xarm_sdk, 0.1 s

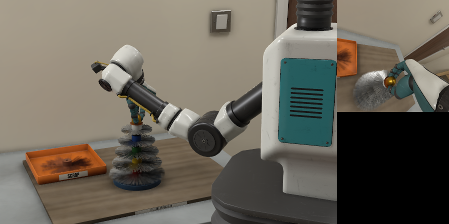R 536 -395 978, 0 0 -100, 7 -100 0, 19, tips 10 30 124, 24 63 124, 7 65 124, -11 43 56, -22 42 51. Base. Camera -97 1001 1468, 34 -89 -29, -93 -36 0
arm.set_servo_cartesian([535.8, -394.6, 977.7, -179.9, 0.0, 3.9])
arm.set_gripper_position(172)
arm.move_thumb(10.0, 29.6, 123.5)
arm.move_index(24.4, 63.4, 124.4)
arm.move_middle(7.3, 64.6, 124.3)
arm.move_ring(-10.5, 43.1, 56.0)
arm.move_little(-21.9, 42.0, 50.9)
base.move(0.0, 0.0, 0.0)

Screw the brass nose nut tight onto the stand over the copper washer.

arm.set_servo_cartesian([536.3, -394.7, 978.7, -179.8, 0.0, 3.6])
arm.set_gripper_position(41)
arm.move_thumb(25.5, 53.1, 114.0)
arm.move_index(21.5, 52.9, 120.9)
arm.move_middle(6.1, 53.2, 119.4)
arm.move_ring(-10.7, 43.4, 55.7)
arm.move_little(-21.3, 41.1, 51.6)
base.move(0.1, 0.0, 0.0)
